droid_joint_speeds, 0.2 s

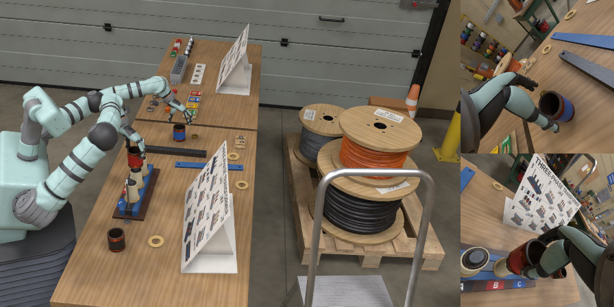R joints 149 27 -97 88 -118 131 -91, 477 30 1020, -1 0 -100, 57 -82 0, 52, tips 13 7 105, 18 71 105, 3 72 105. L joints 96 60 -60 42 120 -76 -3, 745 365 915, 0 0 -100, -91 42 0, 81, tips 13 7 104, 18 -86 105, 4 -86 105. Torso joints 123. Base. Camera 235 -1467 2085, 32 75 -58, 93 -35 6

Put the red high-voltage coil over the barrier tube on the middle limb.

[0.00, 0.02, 0.00, 0.03, 0.00, 0.00, 0.01, 0.54, 0.000, 0.000, 0.000, 0.000, 0.000, 0.000, 0.000, 0.000, 0.000, -0.02, 0.05, -0.01, 0.13, -0.02, 0.03, 0.07, 0.00, 0.000, 0.000, 0.000, 0.000, 0.000, 0.000, 0.000, 0.000, 0.000, 0.000, 0.000, 0.000, 0.00]
